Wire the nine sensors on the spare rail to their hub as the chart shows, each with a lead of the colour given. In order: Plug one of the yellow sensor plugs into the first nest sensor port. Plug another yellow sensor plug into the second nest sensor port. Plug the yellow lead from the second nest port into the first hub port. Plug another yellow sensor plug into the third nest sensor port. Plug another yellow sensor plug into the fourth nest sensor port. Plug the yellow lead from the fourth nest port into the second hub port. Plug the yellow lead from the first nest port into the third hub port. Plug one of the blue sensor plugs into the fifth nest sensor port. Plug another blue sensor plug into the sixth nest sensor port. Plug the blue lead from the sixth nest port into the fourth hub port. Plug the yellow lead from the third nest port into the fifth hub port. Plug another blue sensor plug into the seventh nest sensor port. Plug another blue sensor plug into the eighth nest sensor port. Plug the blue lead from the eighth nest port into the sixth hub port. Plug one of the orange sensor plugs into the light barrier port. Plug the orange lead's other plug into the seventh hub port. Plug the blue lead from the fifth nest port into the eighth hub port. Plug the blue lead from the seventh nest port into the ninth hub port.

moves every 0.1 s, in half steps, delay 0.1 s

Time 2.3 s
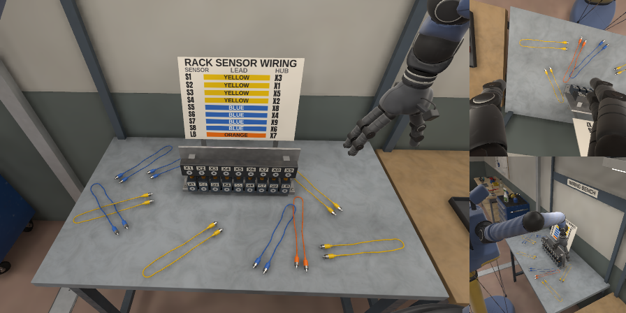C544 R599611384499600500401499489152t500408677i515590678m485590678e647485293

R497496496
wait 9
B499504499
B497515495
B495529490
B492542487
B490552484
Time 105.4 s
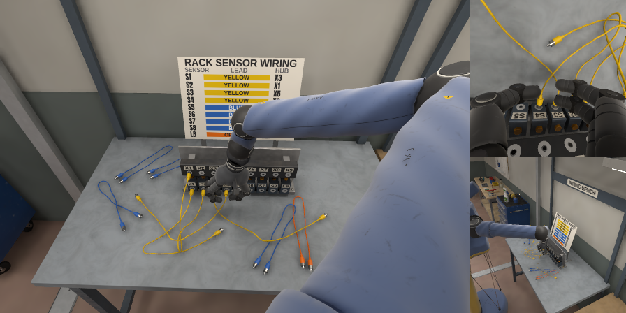C544 R488684393481598502402481492023t500476659i515522660m485522660e585549337

R387460468495480487500e402470569
R372468482498476492500e389480570
R368470489499476494500e388478564
R368478497501476494500e379484562
R368488508501474494500e373496560
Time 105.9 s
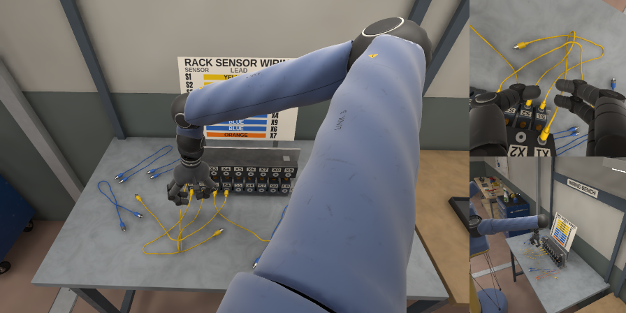C544 R458676386491600497404490473023t500476659i515522660m485522660e560540354

R370500524501474496500e369506555
R375514535501476496500e365512547
R379526546503476495500e362518540
R386532555505476497500e366528533
R393540561505476497500e366532524
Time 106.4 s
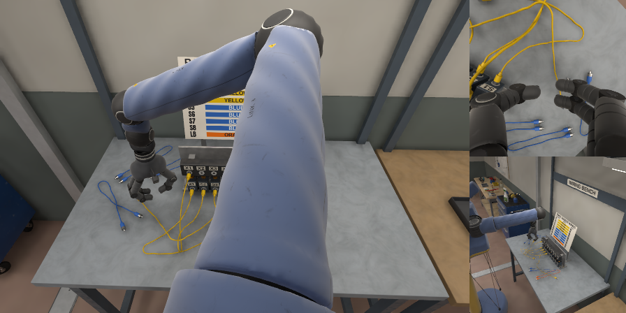C544 R425679395497600496413495452023t500476659i515522660m485522660e523541367

R400544563505476497500e368536518
R408546564503480497500e379542511
R420540561506482499500e390540504
R439534546506486499500
R458520529504490499500
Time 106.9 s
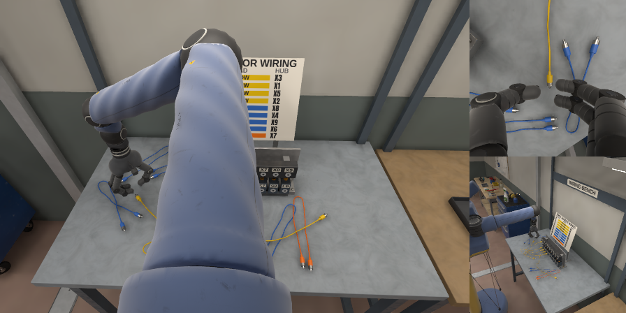C544 R401691412500600498424499435023t500476659i515522660m485522660e488549372

R481508515
hold
hold
hold
hold
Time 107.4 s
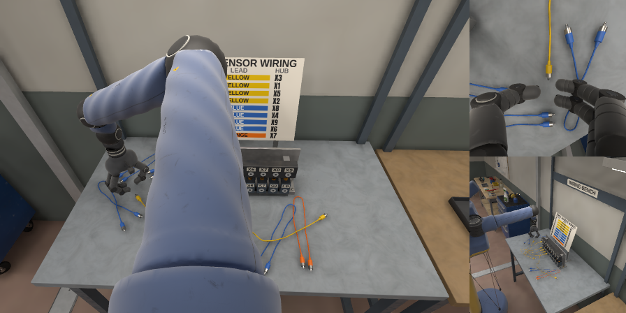C544 R397693415501600499426500433023t500476659i515522660m485522660e481552371

hold
hold
R500500500
hold
R500498498
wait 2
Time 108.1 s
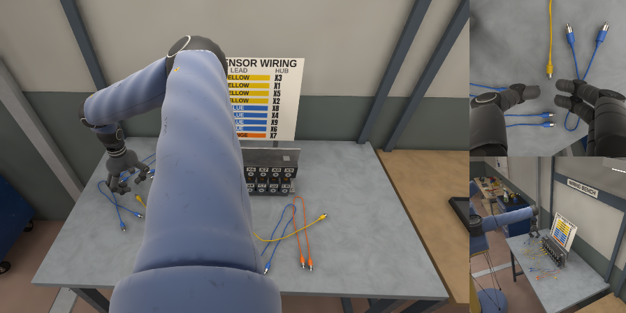C544 R397693415500600499426500433023t500476659i515522660m485522660e481552371

R505508488
R513522478502498500500
R521536468502496501500
R524544463
R518544473500498500500
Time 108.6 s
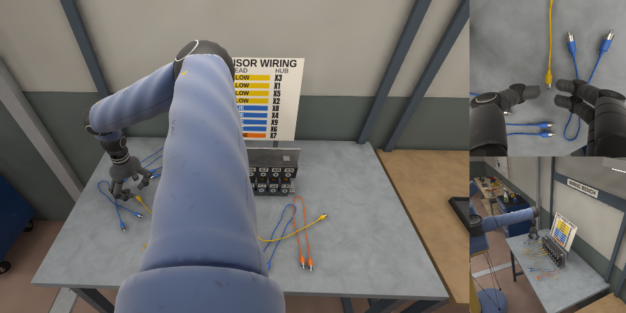C544 R401699411500600500427500432023t500476659i515522660m485522660e485555372

R507538486e494526501
R500530492
R499522494
R498510499
hold
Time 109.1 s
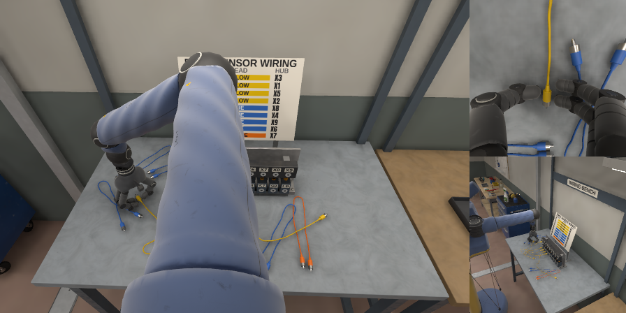C544 R403708408500600500427500431023t500477658i515522660m485522659e486560372

Rm500500501
hold
R500502498t500503501i500496501m500497501
R500500498t500504501m500496501
Rt500504500i500495500m500495500
R500500498t500504500i500495500m500495500
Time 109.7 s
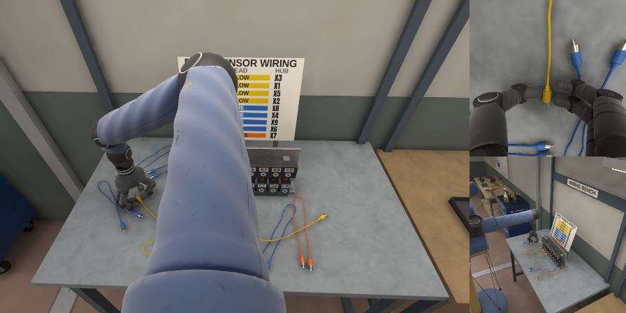C544 R403708408500600500427500431017t500480659i515519660m485519660e486560372

Rt500503500i500495500m500495500
R500500498t500503500i500495500m500495500
Rt500498500i500495500m500501500
Ri500495500
Rt500499500i500500499m500499500
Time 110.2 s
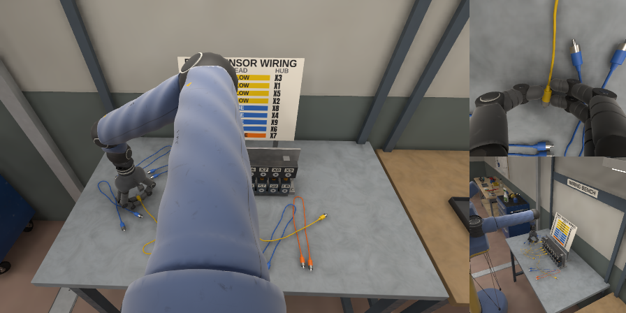C544 R403708408500600500427500431010t500481658i515512660m485515660e486560372

Rt500506497i500497498m500495498
Rt500512495i500493496m500490496
Rt500515492i500489494m500488494
hold
R498496499t500513493m500488495
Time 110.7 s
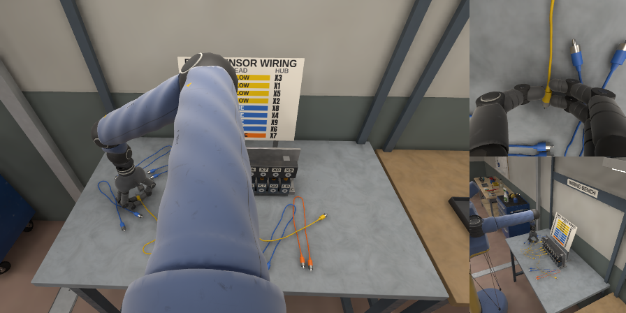C544 R403708408500600500427500431005t500484657i515511659m485514659e486561372

R498480499
R498460499t500510495i500491496m500490496
R501436496t500509496i500492497m500491496
R506420492500502500500i500492496e520450499
R520408481500512500500t500511495i500491495m500490495e534442498
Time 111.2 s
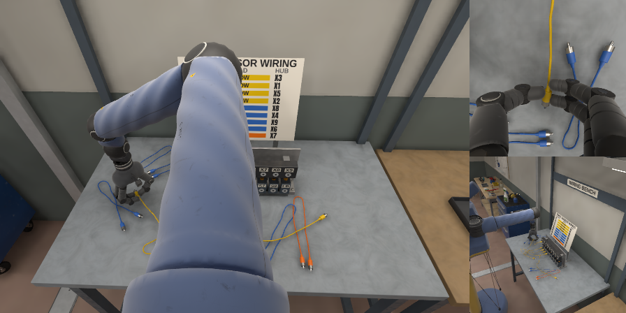C544 R403698408500600501427500432006t500484658i515511660m485514660e488556372

R535404465500520500500t500512493i500490494m500488494e561440495
R553404448500528500500t500513492i500488493m500487493e578442491
R566404441498536500500t500514492
R577410438494538501500
R584418440493538506500e623460474
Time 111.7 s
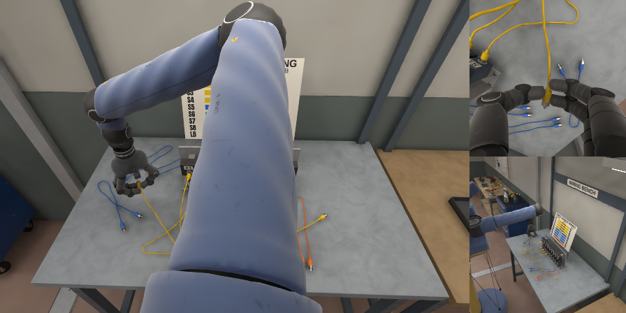C544 R416673396499600501413500451005t500485658i515511660m485514660e507539370

R593444453492536510500e630466466
R603466465491534513500e640488460
R608494478489528515500e645518454
R610516494490524517500e648538448
R608532505492520518500e642548441
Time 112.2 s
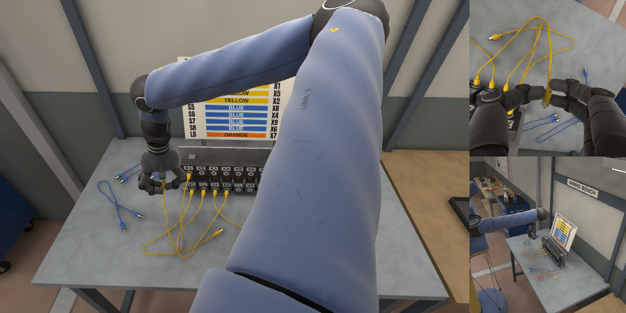C544 R443664387487599497403487479005t500485658i515511660m485514660e544532360

R605538518495518520500e631556437
R592538533496516519500t500510495i500491495m500490495e608554443
R562530551497512515500e560540467
R531522558500506508500
R511512553t500511494i500490495m500489495
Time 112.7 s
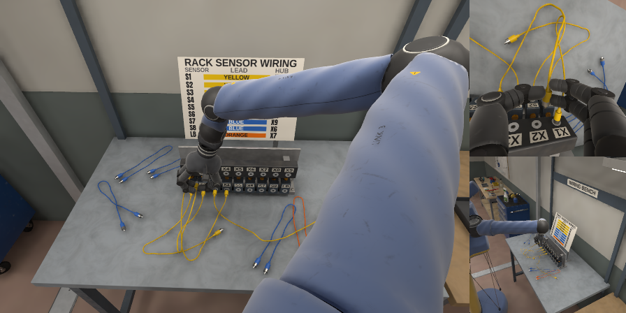C544 R465673396471596496405471494005t500485658i515511660m485514660e573544346

R501506539t500510494i500491495
R498500519t500510495m500490495
hold
R501496496
hold
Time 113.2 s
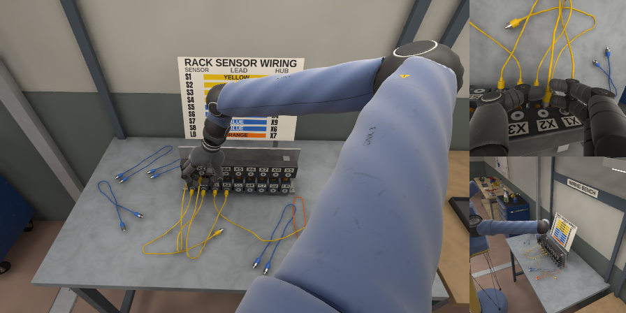C544 R466675403470595496405470494005t500485658i515511660m485514661e571546347

hold
hold
R496496499
R495496497
hold
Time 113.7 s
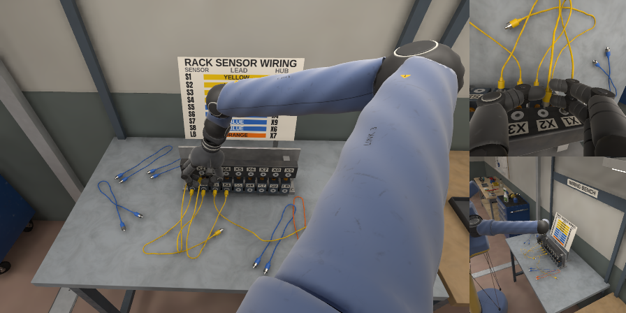C544 R466675403471595496405470494005t500485658i515511660m485514661e571546347

hold
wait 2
R498500500502500500500
R501502504506498499500
R501502506506498501500
R501500506504498501500
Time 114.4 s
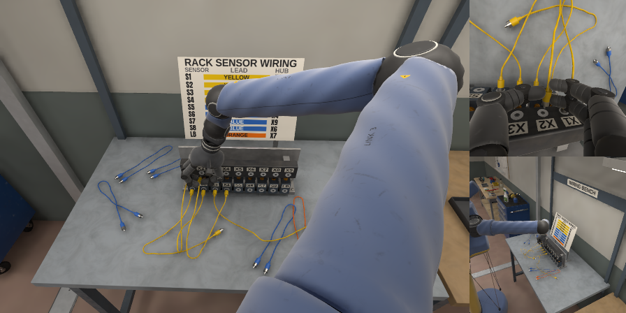C544 R466675404471596498405471493005t500485658i515511660m485514661e571546347

R500498508
R498496509
R498496509
R499496506
R498496509
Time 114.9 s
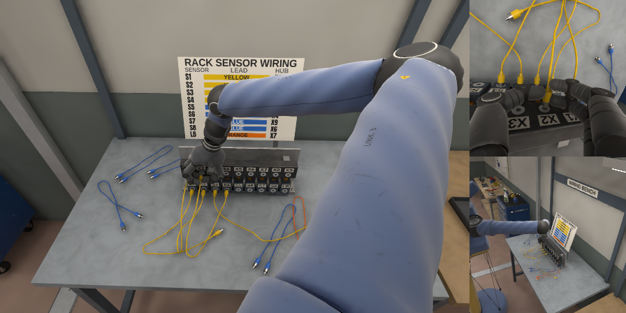C544 R467675406470596499405470492005t500485658i515511660m485514661e571547347

R498496511t500511494i500490495m500489494
R498496511t500513493i500489494m500487493
R498496511t500514492i500487493m500486493
R499498513e493496504
R497498513
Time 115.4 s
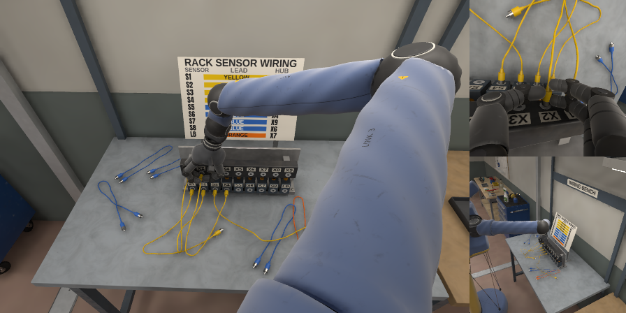C544 R467675408470596499405470492005t500485658i515511660m485514661e571547348

R497496513t500514492m500486492
R499494515
R500498498
hold
hold
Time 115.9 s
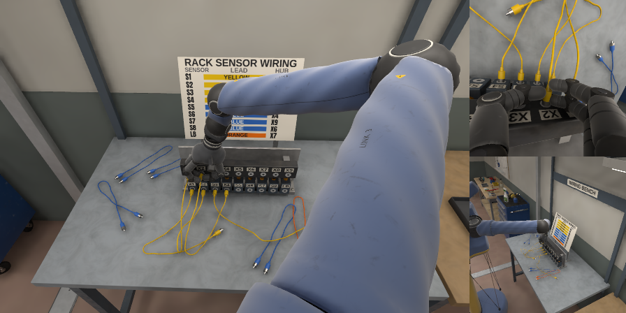C544 R467675408470596500405470492004t500485658i515511660m485514661e570546348

hold
hold
hold
R498496499
R497496497
hold
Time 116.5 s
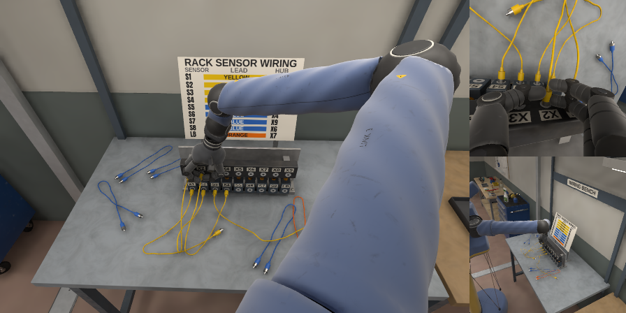C544 R467675408470596499405470492004t500485658i515511660m485514661e570546348

Rt500513493i500488494m500487493
Rt500510495i500491495m500489495
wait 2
Rm500489494
R499498496
hold
Rt500511494i500490495
Rt500513493i500489494m500487493
Rt500514492i500488493m500486492
Ri500487492
Rt500512492i500489493m500487492
R499500494t500504496i500498496m500496495
Rt500494500i500508499m500505498
Rt500491502i500511500m500508499
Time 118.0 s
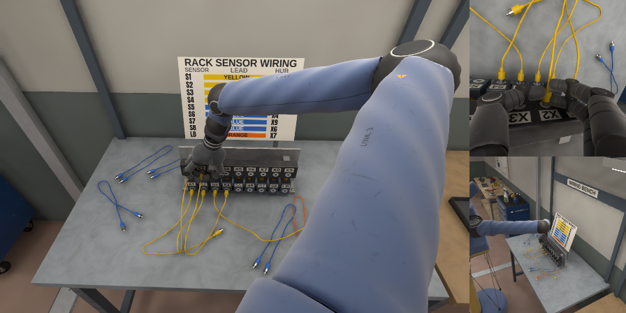C544 R467675408470595499405470491005t500485658i515511660m485514661e571546348

Rt500491502i500511500m500508500
R498496499t500495501i500506501
Rm500502500
hold
R501488494t500501500
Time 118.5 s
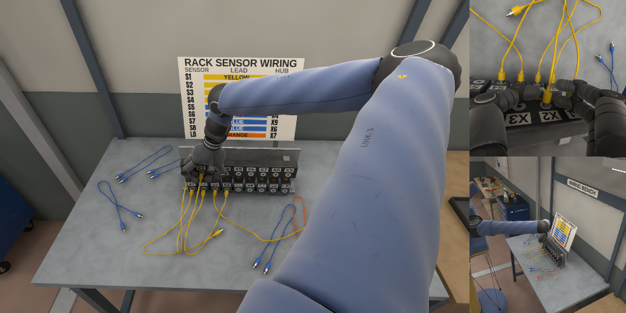C544 R467676408470596499405470492024t500476659i515523660m485523660e571546348

R504470485501500498500
R506454468501500494500
R503444444499500488500
R503450427498508482500e499456494
R508470414497522478500e493462498
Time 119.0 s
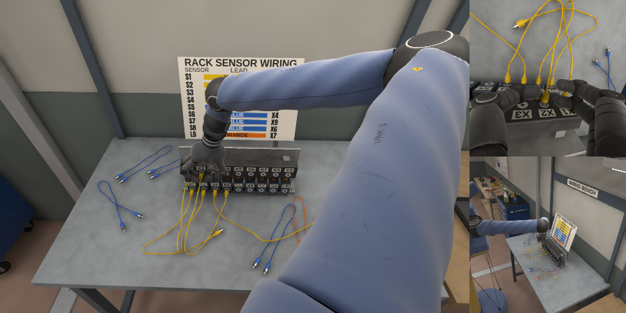C544 R468668401475597500404475492023t500477659i515523660m485523660e573541345

R521506419497540478500
R538546435495558481500
R548572451494570485500e507546502
R550582459495574487500e509552502
R546580462495572489500e512554499
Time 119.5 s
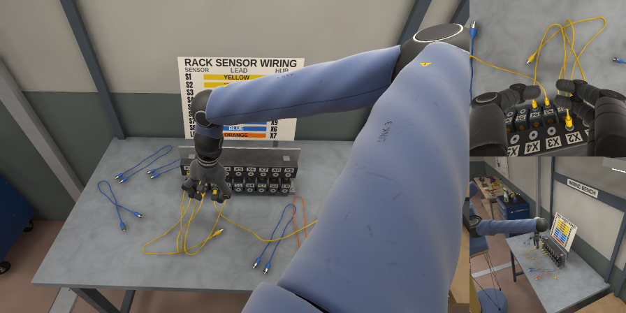C544 R477673383492600503406491533023t500477659i515523660m485523660e574541344

R542574463496566491500e512556497
R536558469496554493500e513544495
R525540477497540495500
R513522486497524497500
R502508493
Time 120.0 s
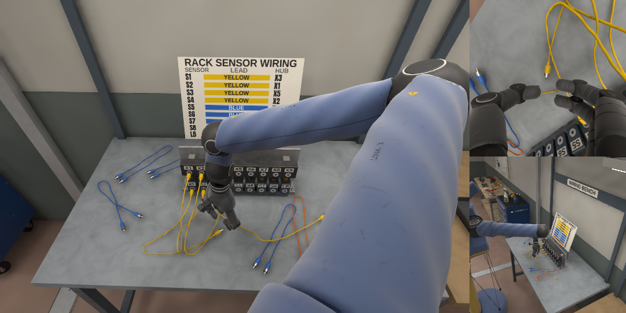C544 R488691376500600501437499578023t500477659i515523660m485523660e577553344

R500500498500502500500
R498498499
hold
R499500494t500491500i500508500m500508501
R503506485t500485504i500516507m500517508
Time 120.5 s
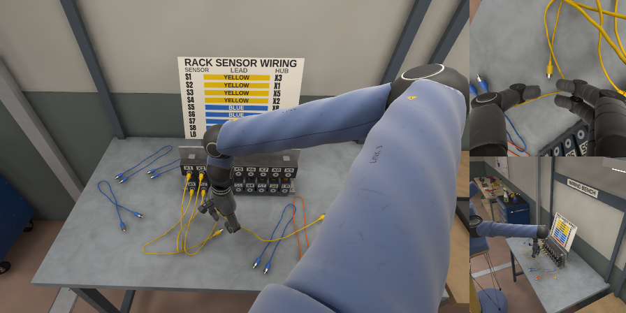C544 R489693375500600500441500581023t500477659i515523660m485523660e577554344

R505510480t500482512i500519516m500519516
R507510480t500483517m500513514
R507512480
R505514480t500495506i500504504m500504504
R504516483t500498501
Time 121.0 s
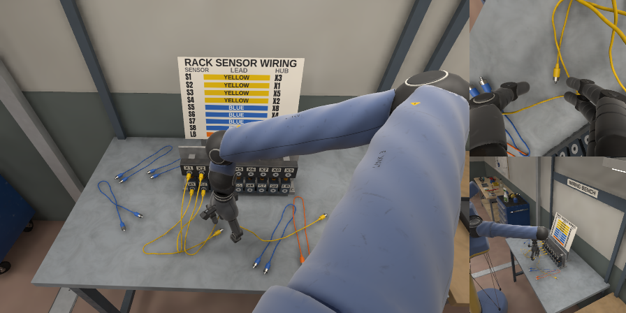C544 R491696371500600500441500581067t500453675i515543676m485543676e579556342

R503518487t500500499
R500520492e500512502
R499520496e500512502
R500514498e500510500
R499506496
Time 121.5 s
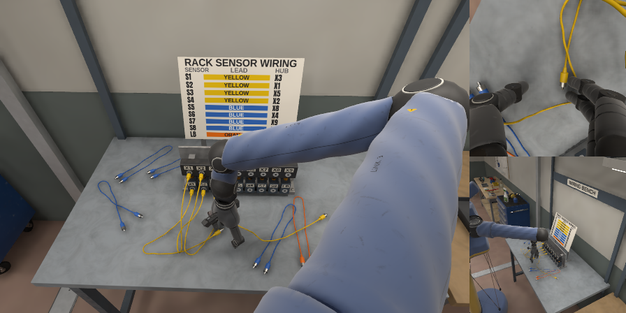C544 R491701368500600500441500581072t500452676i515547678m485547678e579559342

hold
hold
hold
R498504499t500506491i500492487m500492487
R495510497t500511486i500488482m500488482
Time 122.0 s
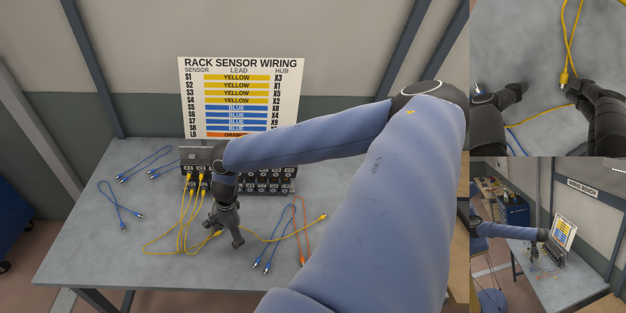C544 R491702368500600500441500581072t500452676i515547678m485547678e579560342

R487514491t500511484i500489485m500489485
R480514486t500509490i500490493m500490493
R477512483i500490498m500490498
R477510483i500494499m500494499
R480506484t500503500i500494500m500495500
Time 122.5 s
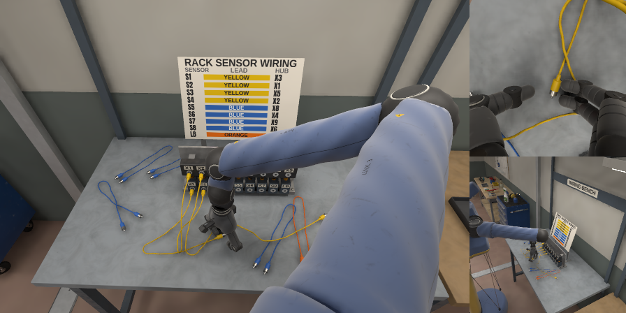C544 R488706366500600500441500581039t500468659i515529661m485529660e577563344

R485504487t500506500i500495500m500496500
Rt500507500i500496500m500496500
R497502497
Rt500503500
Rt500501499i500497499m500497499
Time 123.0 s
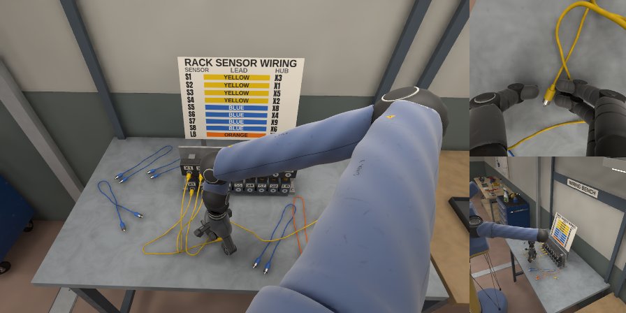C544 R485708364500600500441500581025t500474659i515522660m485522660e575565345

Rt500506496i500492497m500493497
Rt500510495i500489496m500489496
Rt500508497i500492498m500493498
Rt500496503i500507503m500506503
Rt500493505i500511504m500509504
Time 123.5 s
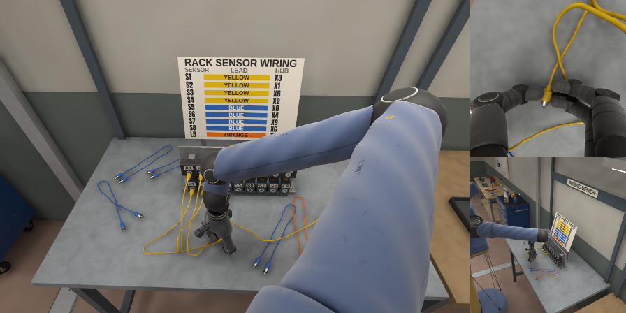C544 R485708364500600500441500581009t500483655i515514657m485514657e575565345

Rt500499502i500500502m500500502
R500498498t500509497i500491498m500492498
Rt500514493i500485495m500486495
Rt500513494i500487495m500488495
Rt500511495m500490496
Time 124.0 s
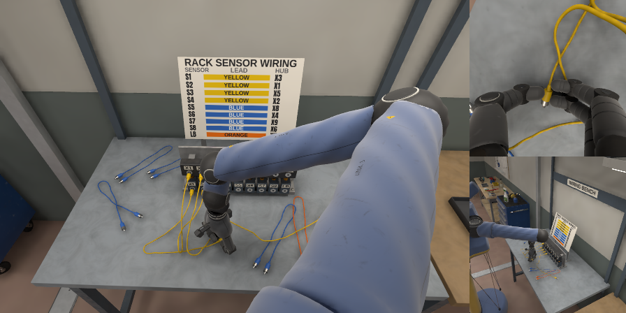C544 R485708364500600500441500581007t500484656i515513658m485514658e575565345

hold
Rt500511494i500489495m500489495
Rt500512494
R498500499m500488495
hold
hold
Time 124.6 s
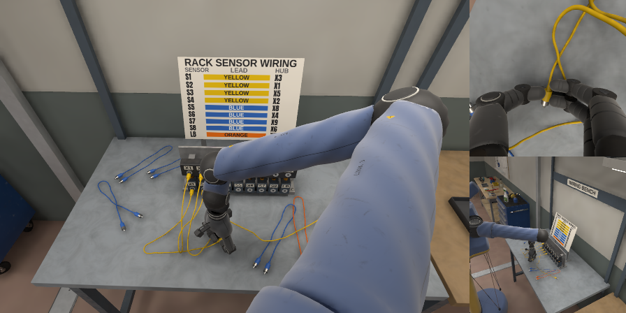C544 R485708364500600500441500581005t500485657i515512659m485513659e575565345

hold
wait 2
R497482497
R497462497e505474497
R498436500500498500500t500513493i500488494m500488494e511458493
R495420505502492501500e516452488
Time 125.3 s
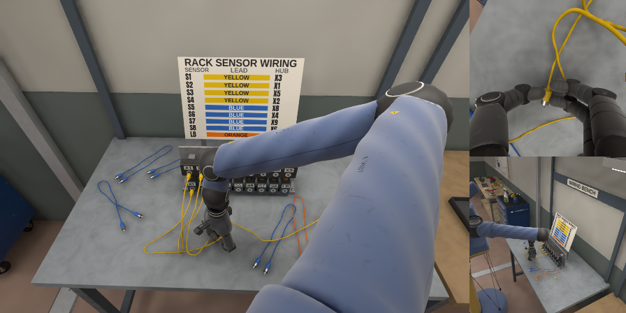C544 R485703364500600500441500581005t500485657i515512659m485513660e575562345

R490418519505474505500e522452482
R486422536509452510500e531456474
R483436549510440514500e534464471
R482448554509434518500e536474469
R481452556507430521500
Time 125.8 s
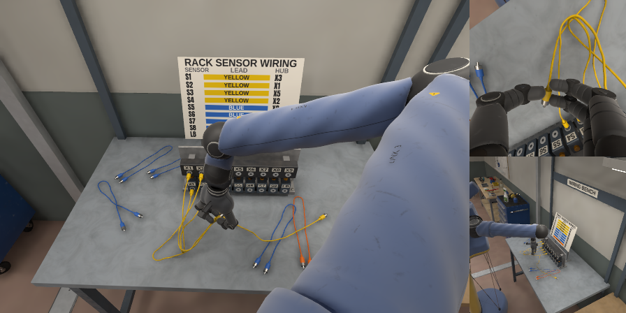C544 R482684373490599505416489553005t500485657i515512660m485513660e581550340

R481454558505432521500
R483458566503438520500
R484466576502444518500e491488506
R488482579501462512500e474492521
R493496574499480506500e469502526
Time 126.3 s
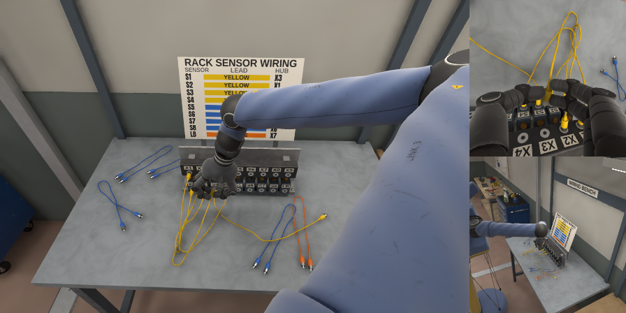C544 R478674391472596498404472499005t500485657i515512660m485513660e584545337

R497504556e478508520
R500504541502498501500e481508515
R501500520e493506506
R499498504
hold
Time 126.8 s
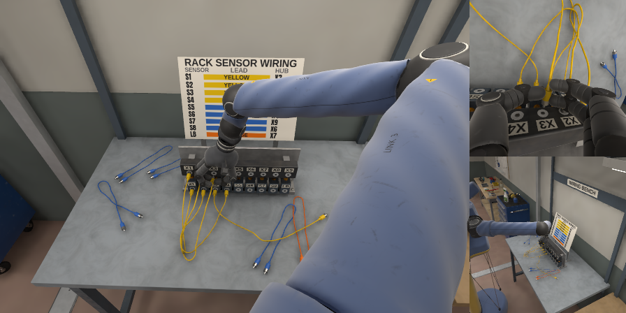C544 R478675403470595496405470494005t500485657i515512660m485513660e578545342

hold
hold
R499500502504496499500
R499500506508492498500
R499500506510492498500
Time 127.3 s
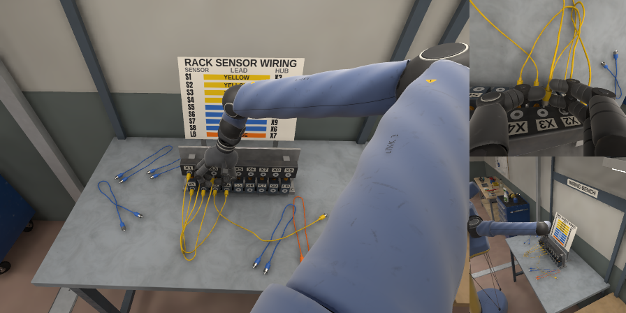C544 R478675403471596497405471491005t500485657i515512660m485513660e578545342

R499500506
R500500508
R500498508
R498496509
R498494507
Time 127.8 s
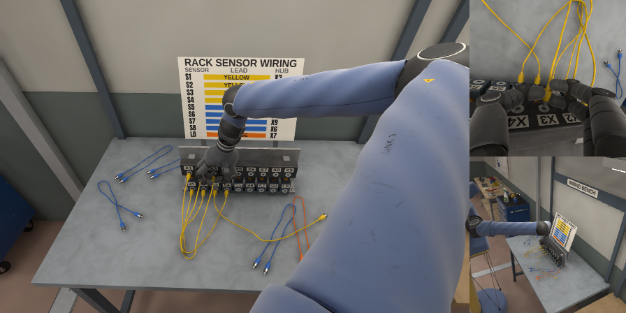C544 R478676406472596500405472488005t500485657i515512660m485513660e578545342

R498494509
R498496509
R498496511
R499496513
R499496513
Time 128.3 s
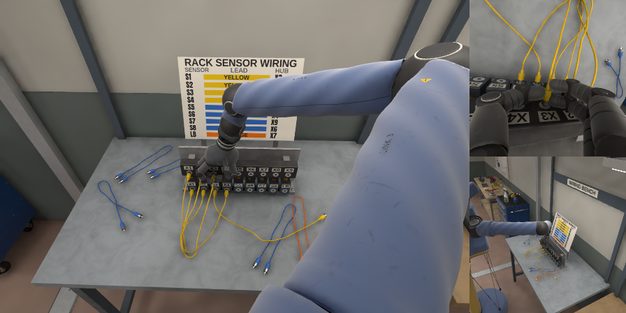C544 R478675408472596499405472488005t500485658i515511659m485513660e577545343

R499496515
R499496513
R498496499
hold
hold
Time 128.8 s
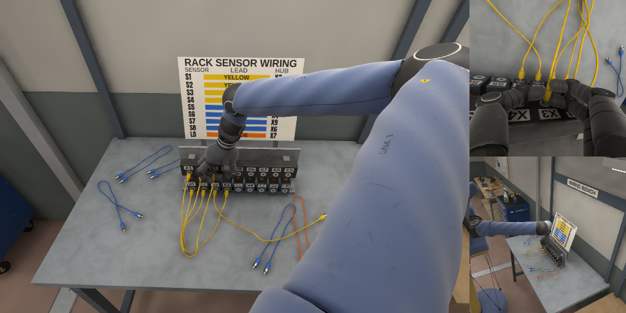C544 R478675409472596500405472488005t500485658i515511659m485513660e577546343

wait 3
R498496499
R497496497
hold
hold
Rt500512493i500490495m500489494
R497498497t500504497i500498498m500497497
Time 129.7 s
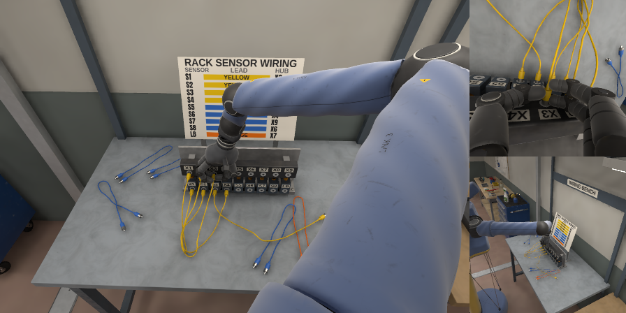C544 R478675409472596500405472488005t500485658i515511659m485513660e577545343

Rt500495500i500507500m500506499
Rt500492501i500511501m500509500
Rt500492502i500511501m500510501
Ri500506501m500506501
R498496499t500498500m500502500
